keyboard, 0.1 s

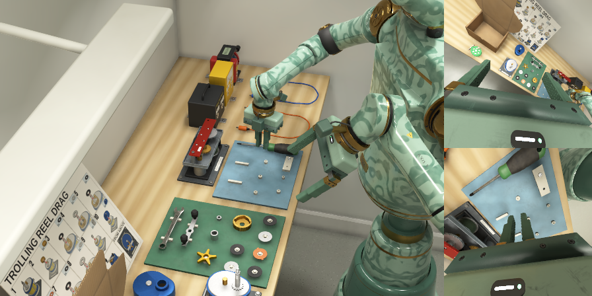R 110 1296 1626, -1 100 0, 86 0 -51, 14. L 143 879 1012, -67 73 11, -8 -21 97, 110. Base. Camera 1396, -1 63 78, 100 1 0

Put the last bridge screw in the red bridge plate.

R> d11 f4 w3 q9
